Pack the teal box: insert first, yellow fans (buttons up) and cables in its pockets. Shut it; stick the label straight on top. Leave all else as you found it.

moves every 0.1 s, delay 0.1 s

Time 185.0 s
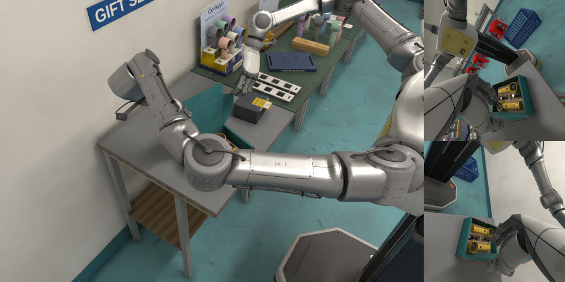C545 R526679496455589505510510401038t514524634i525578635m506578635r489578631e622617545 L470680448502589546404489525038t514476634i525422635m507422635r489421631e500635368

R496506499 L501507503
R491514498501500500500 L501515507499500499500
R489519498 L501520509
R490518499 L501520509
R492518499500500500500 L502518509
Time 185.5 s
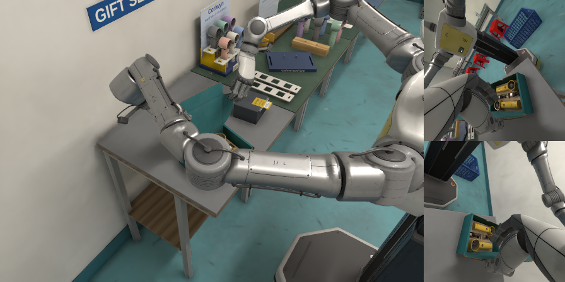C545 R521687495455589505510511401038t514524634i525578635m506578635r489578631e617622544 L470688451503589545404490525038t514476634i525422635m507422635r489421631e500640373

R493517500500501500500 L503515508e501507513
R494512499497505501500 L504510506500494498500e501506507
R496506498495510501500 L504504503500488494500e500504501
R499501497493514501500 L505500500500485492500
R500498496492516501500 L505497499500484492500
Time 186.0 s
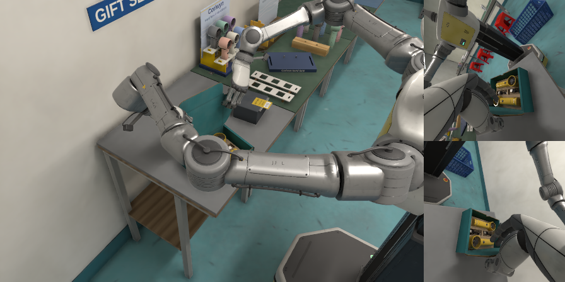C545 R518693495456589505497505400038t514524634i525578635m506578635r489578631e616626544 L471693454503589545401497511038t514476634i525422635m507422635r489421631e500642372

R502496495492517501500 L506496499500484492500
R503497495492516502500 L506497498500484492500
R503497495491516502500 L506497497500484492500
R503498494491516501500 L506497496500484492500
R503497494492517501500t500501500 L507497497500484492500
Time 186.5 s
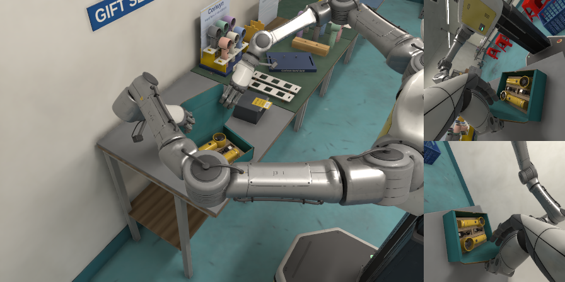C545 R518691493456590505470490405039t514523634i525578635m506578635r489579631e621626547 L473692454502589545402510484039t514477635i525422635m507422635r489421632e500644364

R503497493492517502500r499498500 L507496497500484492500t500499499r499502500
R502497493492516502500 L508496497500483491500e501501482
R501497493491516501500t501503499 L509496499501483491500t501497499r499503499e502499480
R500497492491517501500t501504499r499497499 L509497500501483492500
R499497491492517502500 L510497500500483492500t501494499i500502500m500501500r499504499
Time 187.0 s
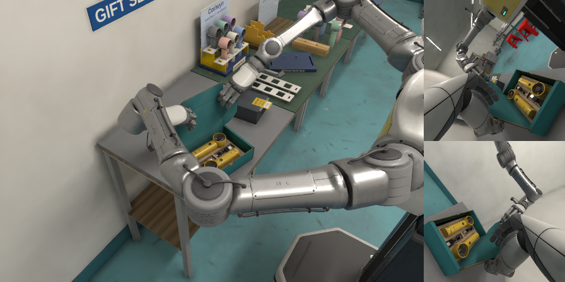C545 R518691489456590505441475423041t514521634i525578635m506578635r489578631e623619546 L477691453502589545415526453041t514479634i525422635m507422635r489422631e501644350

R498497490492517502500t501505499 L511497501500484492500t501488498i500505499m500503499r499506500
R498497490492516501500 L511497502500485492500t501483497i499508498m500504499
R499497493495510501500t501506499 L508497502501490495500t501484497
R500498497r499502501 L505498501501496498500t501489498i500503500m500502500r500502500
Rr499503501 Lt500495499i501500501r500503500
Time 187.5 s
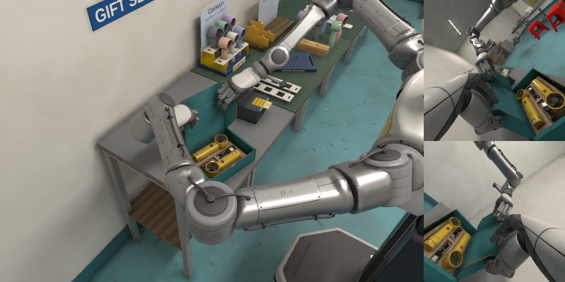C545 R517690485456589505427467440040t514522634i525578635m506578635r489575631e619611542 L480690453502589545430534437026t515471633i524430634m507426634r489428631e503644343

Rt501506500 Lt500498500i501498501
Rt500502500i500498500m500498500r500500501 Lt500498500
R500500498501499497500t500500501i500495500m500495500r500496500 L503499501497501501500t500492499i500501500m500501500
R500501498501498494500t500499500i500495500m500495500 L503501501494502501500t501488497i499504499m500502499
R499502499500497493500i500495500m500495500r500495500 L503502502493503501500t501488497m500502500
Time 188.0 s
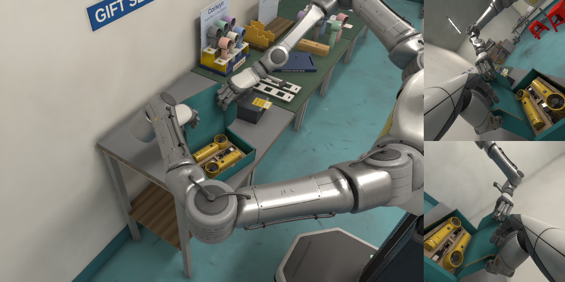C545 R517690485459591505427470439037t514521635i525574636m506574636r489573631e618609541 L480690453502591542429531436025t515470633i525430634m507427634r489430631e502643344

R500502500500498495500i500495500m500495500r500496500 L502501502495503501500t501488497i499505499m500504500r500502500
Ri500495500m500495500r500496500 L502500502t500490498r500502500
Ri500495500m500495500r500495500 Lt500491498i500503500r500503500
Ri500495500m500495500 L502499500500500500500t500492498i500502500m500502500r500503500
R502499500i500495500m500495500r500495500 Lt500492498i500503500m500503500r500503500
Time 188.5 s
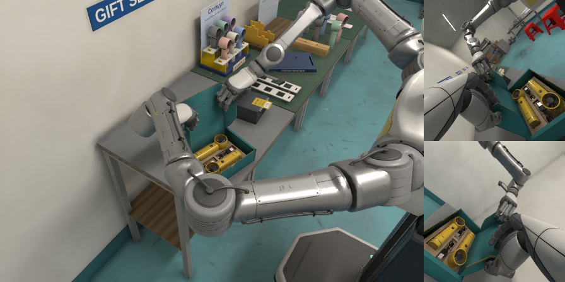C545 R517691485463593504426474438031t513519634i525566636m506567636r489568631e617608540 L481691454503592538428528437014t516464632i524436634m507432634r489433631e502642346

Ri500494500m500494500r500495500 Lt500492498r500503500
Ri500494500m500494500r500495500 Lt500492498i500502500m500502500r500503500
R501499500i500494500m500494500r500494500 Lt500491498i500502500m500502500r500503500
Ri500494500m500494500r500494500 Lt500491498r500503500
Rt501508499i500498499m500499499r500492499 Lt500491498i500502500m500502500r500503500
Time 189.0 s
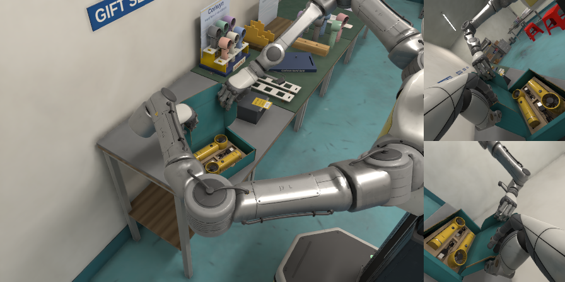C545 R517691485463593504426474437023t513519634i525558636m506558636r489562632e617608540 L480691454503592538428528437008t517461632i524439634m507435634r489435632e502642346

Rt501513498i499497498m500500498r499492499 L502498501499501501500t500492498i500502500m500502500r500503500
R501500500500500499500t502518497i499496497m500499498 Lt500492498i500503500m500503500r500503500
Rt502518497i499495498 L503499502498501501500t500492497i500503499
R500500499499500499500t501516497i499495498m500497499r500498500 L503499502498501501500t500491497m500503499r500503500
Rt501513497i499496499m500496499r500497500 L503499501498501501500t500491497i500503499
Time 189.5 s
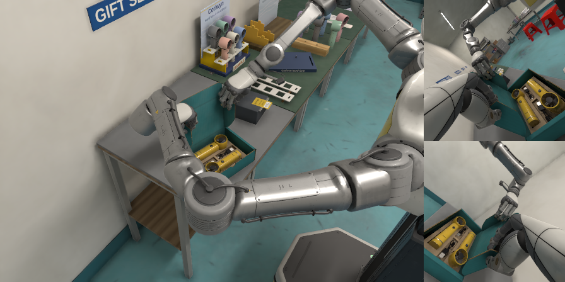C545 R517691485464593504426475437007t515530633i524552633m506556634r488554631e617608540 L480691454502593536427526437003t517459632i524441634m507438634r489440632e502642347

Rt501511498i500497500m500496500r500498499 Lt500491497
Rt500510498i500497500r500497499 Lt500491497
Rt501511497i500496499m500497500 Lt500490497
Rt501512497i499495499m500496500 Lt500490497
Rt501512497 Lt500490497i499504499m500501500
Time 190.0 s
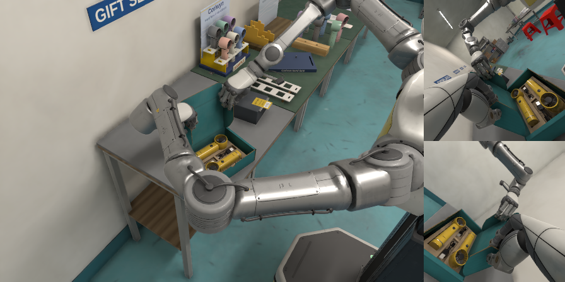C545 R516691485465594504426475438000t516534633i524549633m507551634r488553632e617609540 L480691454502594535427525436002t517458633i524441634m507440633r489441632e501641348

Rt501513497i498495498 Lt500490497
Rt501513497i498494498 Lt500490497
Rt501512497i499495498 Lt501490497i500505498m500501500r499501500
Rt501513496 Lt501490497r499502499
Rt501514496m499497499 Lt501490496
Rt501514496 Lt501489496m500501500
